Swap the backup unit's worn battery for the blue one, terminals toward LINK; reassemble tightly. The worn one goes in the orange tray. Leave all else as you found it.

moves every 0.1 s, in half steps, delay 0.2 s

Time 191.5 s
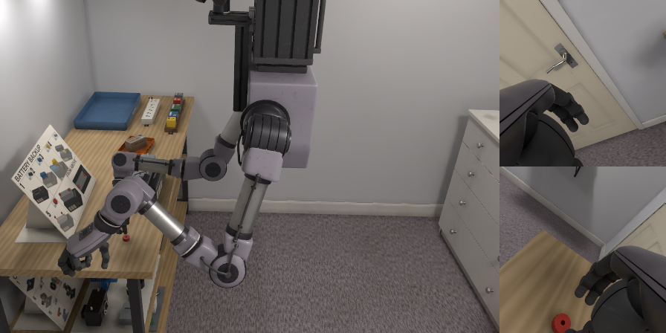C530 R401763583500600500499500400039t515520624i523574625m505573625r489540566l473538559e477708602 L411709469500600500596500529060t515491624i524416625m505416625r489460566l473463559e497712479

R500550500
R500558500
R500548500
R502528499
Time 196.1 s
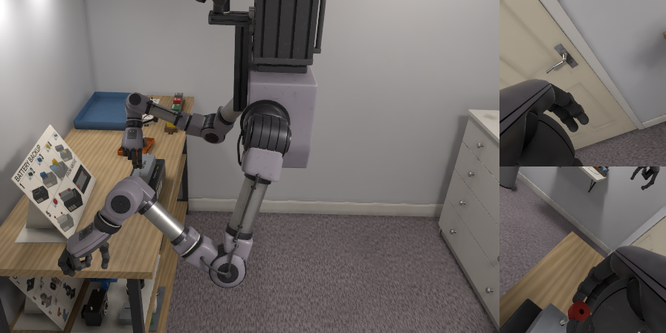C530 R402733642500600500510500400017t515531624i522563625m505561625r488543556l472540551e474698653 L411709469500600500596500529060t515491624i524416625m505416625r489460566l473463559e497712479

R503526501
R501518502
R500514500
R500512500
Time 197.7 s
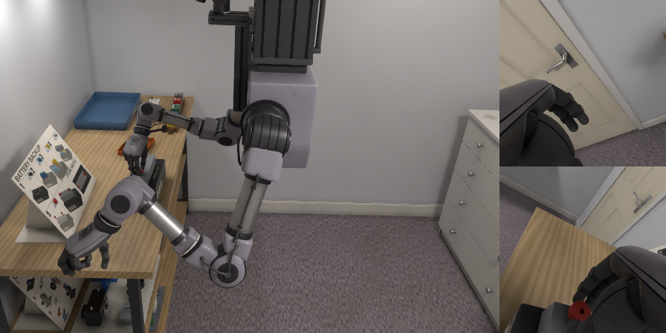C530 R403741642501600500460501409017t515531624i522563625m505562625r488543556l472540551e488702657 L411709469500600500596500529060t515491624i524416625m505416625r489460566l473463559e497711479

R502502499501612502500
R502502499501612502500t503519494i499487496
R502502499500610500500t503517495i499489496m500493497
R502502499502610499500t503515496i499490497m500494498
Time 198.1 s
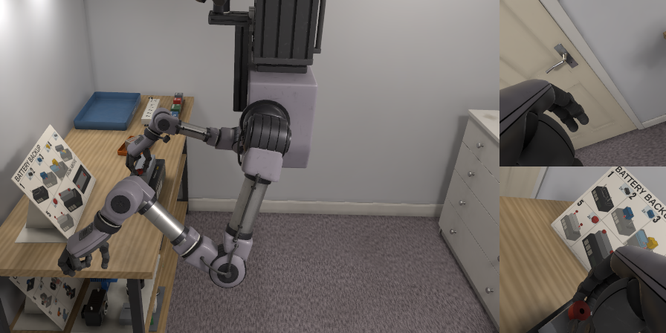C530 R403741642500600500407500464016t514531624i522563626m505562625r488543556l472540551e503710650 L411709469500600500596500529060t515491624i524416625m505416625r489460566l473463559e497712479

R501502497502614499500t503513496m500495498
R501502497501612497500t502512496i499491497
R501502497501612497500t502510497i499492497m500496498
R499502498503610497500i499491497
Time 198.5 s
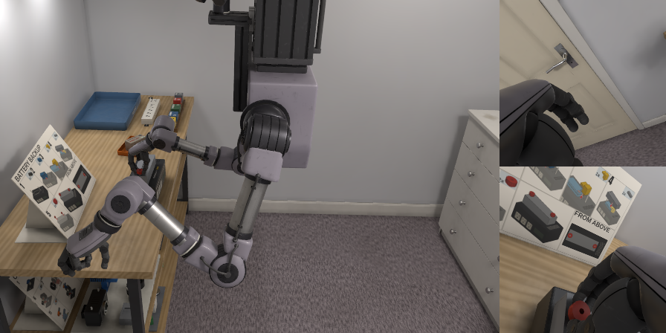C530 R402741642499600499409500541017t515531624i522563626m505562625r488543556l472540551e502716624 L411709469500600500596500529060t515491624i524416625m505416625r489460566l473463559e497712479

R501502497503612497500t502514496i499490497m500495498
R499502498501612497500t502519493i499487496m500492497
R499500498501610497500t502516495i499490497m500494498
R499500498501592497500t501505499i500497499m500498499
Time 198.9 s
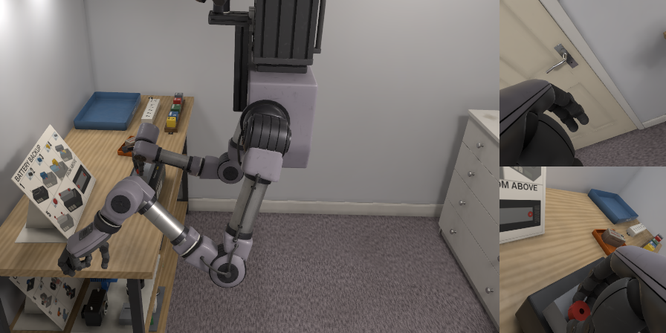C530 R402741642499600499465501594017t515531624i522563625m505562625r488543556l472540551e490714609 L411709469500600500596500529060t515491624i524416625m505416625r489460566l473463559e497712480

R501500497501564497500t501499500i500501500m500501500
R502500499501516497500i500501500
R502500499499466498500t500499500i500501500m500501500
R502502499499428498500t500499500i500501500m500501500
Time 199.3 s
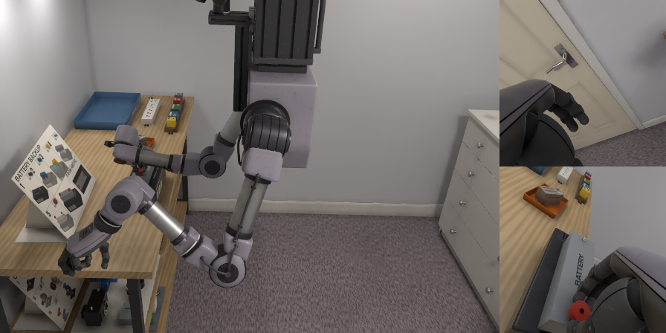C530 R402741642499600500528500596019t515530624i522564625m505563625r488543556l472540551e475708607 L411709469500600500596500529060t515491624i524416625m505416625r489460566l473463559e497712479

R502502499500404500500t500497500i500502500m500503500
R503500501500396500500t500493500i501506500m500508500r500499503l500499502
R503500501500394500500m500509500r500499505l501498505
R501498502501392502500i500503500m500505500r500499505l501498506
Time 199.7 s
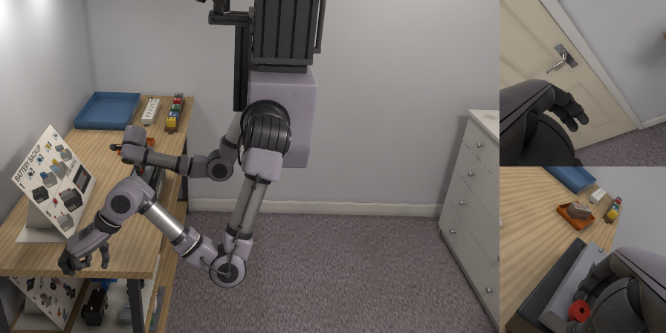C530 R402741642500600499486501599023t515528624i522566626m505565625r488543556l472540551e484712607 L411709469500600500596500529060t515491624i524416625m505416625r489460566l473463559e497712479

R500500500499392503500m500501500r500499505l500499505
R501500502498394501500m500499500r500499505l500500504
R499498503498394501500m500499500r500499504
R500498500498394501500
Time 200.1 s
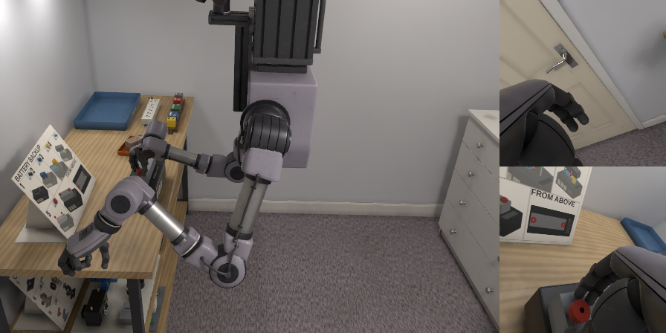C530 R403741642501600500421501561035t515522624i523571626m505573625r488542562l473538557e499716617 L411709469500600500596500529060t515491624i524416625m505416625r489460566l473463559e497711479

R500498500498392501500r500499501
R500500500498394501500
R499498503497392499500
R499498503497394499500
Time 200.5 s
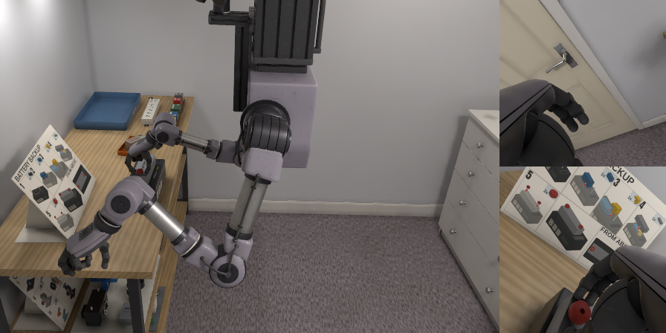C530 R403741642501600501401501490035t515522624i523571626m505572625r489540566l473538559e504713640 L411709469500600500596500529060t515491624i524416625m505416625r489460566l473463559e497711479

R499498503497394499500t500501501i500497500m500498500
R500500500497392499500t500504501i499494500m500495500
R498498501497396497500t500508500m500495500
R498496501497412497500t500506500i499494500m500495500
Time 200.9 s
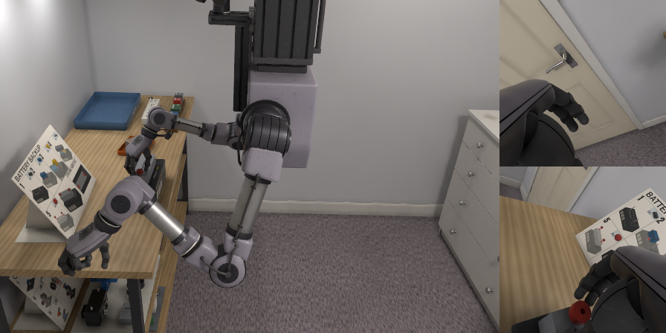C530 R403741642500600502435502424034t515522624i523571626m505571625r489540566l473538559e496705657 L411709469500600500596500529060t515491624i524416625m505416625r489460566l473463559e497712479

R500496500497438499500t500505500m500495500
R500498500499484498500t500503499i500497499m500498499
R501500502499534498500t501513496i499493498m500495498r500500498l500500498
R501502502499574498500t502521492i499489496m500492496r500500497
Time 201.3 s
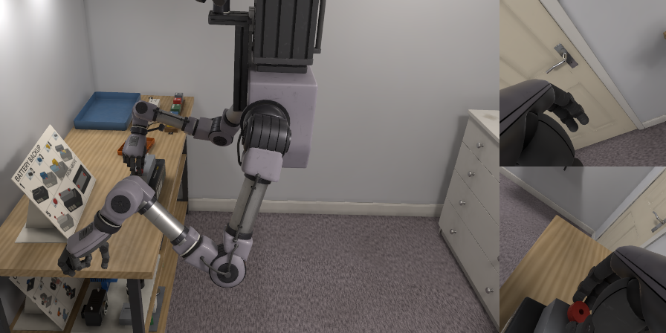C530 R402741642499600500488500401022t515528625i522565626m505566625r489540566l473538559e480701654 L411709469500600500596500529060t515491624i524416625m505416625r489460566l473463559e497712480

R502500499500596500500t503523491i499487495m500491496r500500497l500500497
R502500499500604500500t504524491i499485495m500490496r500500497
R502500499500606500500m500491496r500500497l500500498
R499498498500608500500r500500497l500500498
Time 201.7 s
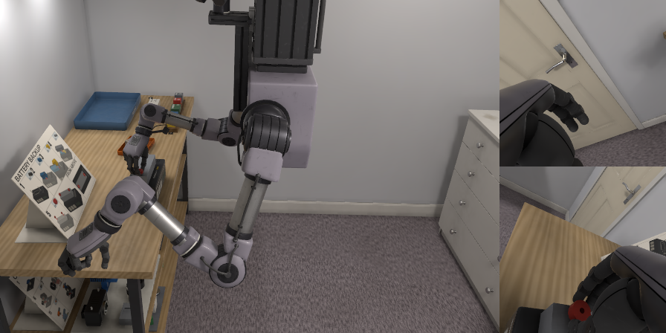C530 R402741643500600501451501413016t514532623i522564625m505562624r489540563l473538557e491703657 L411709469500600500596500529060t515491624i524416625m505416625r489460566l473463559e497711479

R499500498501606502500r500500497l500500498
R499500498501606502500
R499498498501608502500t505522492i499487496m500493497r500501498l500501498
R499498498502606499500t505521493r500501498l500501498
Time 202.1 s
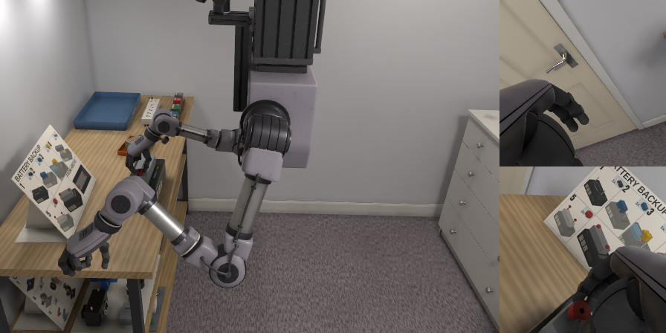C530 R402741642501600500404501471016t514532624i522563625m505562624r489540559l473538555e503711648 L411709469500600500596500529060t515491624i524416625m505416625r489460566l473463559e497712479

R499500498502608499500t505520493i499488496l500501498
R499500498502610499500t504519493m500494497r500501499
R499500498502608499500t504518494i499488496m500494498l500501499
R499500498502606499500r500502499
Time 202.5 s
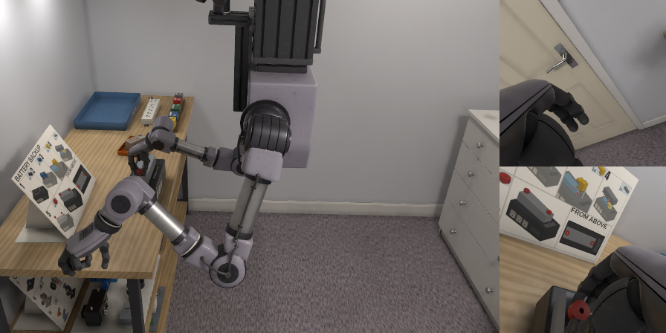C530 R403741642500600499410501545016t515532624i522564625m505562624r488541557l473539552e502716623 L411709469500600500596500529060t515491624i524416625m505416625r489460566l473463559e497712479

R499498498501606497500
R499498498501608497500
R497500499501608497500t502514495i499491497m500496498
R499498498503588497500t501505498i500497499m500499499
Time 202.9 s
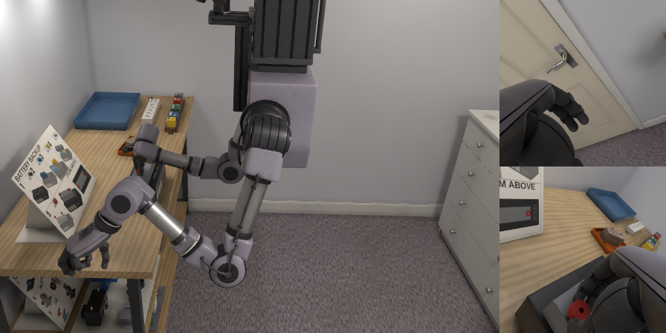C530 R402741642499600499466501594016t515532624i522564625m505561624r488543556l472540551e490714609 L411709469500600500596500529060t515491624i524416625m505416625r489460566l473463559e497712479

R500498500501568497500t500499500i500501500m500501500
R500498500501538497500
Ri500501500m500501500
Rt501500500i500501500m500501500
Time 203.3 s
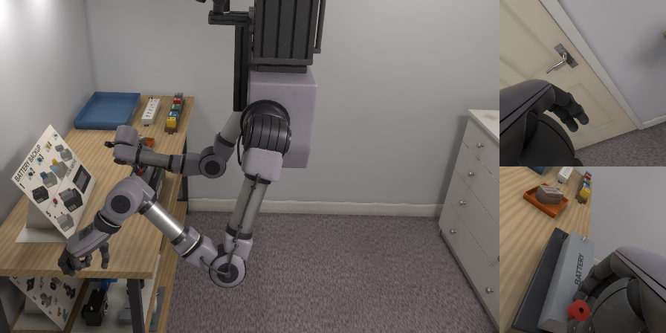C530 R402741642499600500529500596019t515530624i522565625m505563624r488543556l472540551e475708608 L411709469500600500596500529060t515491624i524416625m505416625r489460566l473463559e497712479

R500500500500500500500t501498500i500503500m500503500
Rt501493500i501506500m500507501r500498503l500499502
Rt500493500r500497506l500499504
Ri500503500r500497507l500499505
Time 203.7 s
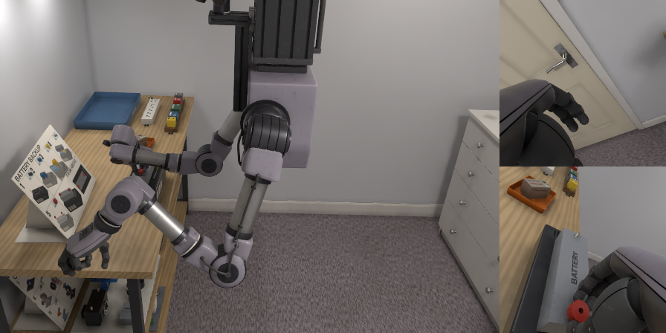C530 R402741642500600500535500594022t515529624i522567625m505564624r488543556l472540551e473707608 L411709469500600500596500529060t515491624i524416625m505416625r489460566l473463559e497712479

Rm500502500r500499506l500499505
R500500500500488500500r500500504l500499504
R500500500500466500500m500501500
R502500499500438500500r500500502
